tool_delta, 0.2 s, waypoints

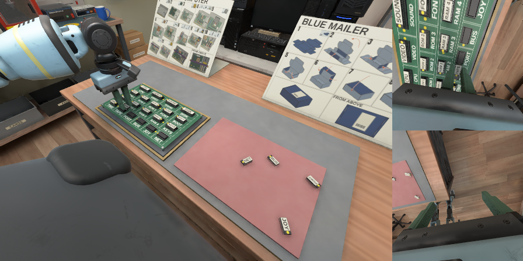R 441 129 -42, 0 100 0, 77 0 -63, 110. L -237 346 452, 0 100 0, -64 0 -77, 15. Base. Head 39 46. Camera 413, 0 73 69, 100 0 0

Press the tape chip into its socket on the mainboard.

R500500500 L477502507501500499493 B500500500 E500500
